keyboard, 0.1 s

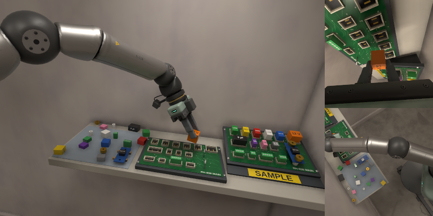R 128 312 571, 52 83 -21, 41 -3 91, 29. Base. Camera 401, 2 37 93, 100 -6 0

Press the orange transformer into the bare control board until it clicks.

> d20 f5 w2 k1 q4 l1 x29
